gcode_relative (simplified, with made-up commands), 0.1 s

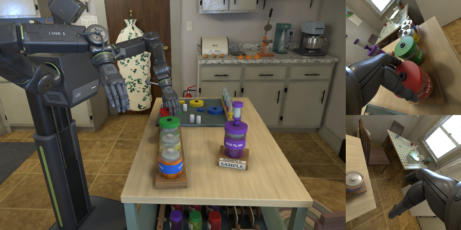R 478 -309 1185, 0 0 -100, 79 -62 0, 81, tips 13 -10 103, 18 89 104, 3 90 105, -11 90 102, -24 88 86. L 480 118 988, -1 0 -100, -69 73 1, 81, tips 13 9 104, 18 -89 104, 3 -87 105, -11 -83 102, -24 -83 88. Base. Camera 860 -936 1447, -30 87 -39, 95 31 -2

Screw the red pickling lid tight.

T2 G91 G1 X-0.1 Y0.2 Z-1.1 A-0.2 B0.1 C-4.3 S69.4
T2 M100 (thumb) -0.3 -1.5 0.0
T2 M100 (middle) -0.3 1.1 0.1
